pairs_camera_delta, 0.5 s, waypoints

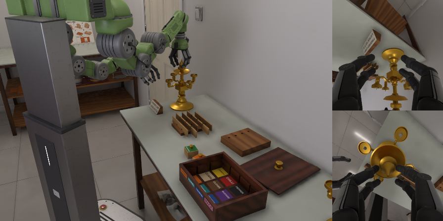R 79 -264 1633, 2 91 42, 85 21 -48, 36, tips 19 -26 147, 18 26 147, -18 25 146, -18 -25 146. L -81 -188 1749, 51 86 9, 50 -38 78, 58, tips 18 37 147, 18 -37 147, -18 -37 147, -18 37 147. Base. Camera 1495, -2 -91 -42

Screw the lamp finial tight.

R: position x=+13 y=+3 z=-4 rotation rx=-0.6 ry=-33.9 rz=-15.9 grip=-1 thumb thumb_x=+0 thumb_y=+0 thumb_z=+0 index index_x=+0 index_y=+0 index_z=+0 middle middle_x=+0 middle_y=+1 middle_z=+0 ring ring_x=+0 ring_y=-1 ring_z=+0 | L: position x=+0 y=+0 z=+0 rotation rx=+0.1 ry=+0.0 rz=+0.1 grip=+1 index index_x=+0 index_y=+0 index_z=+0 middle middle_x=+0 middle_y=+0 middle_z=+0 ring ring_x=+0 ring_y=+0 ring_z=+0 | base forward=+0 left=+0 turn_left=+0.0
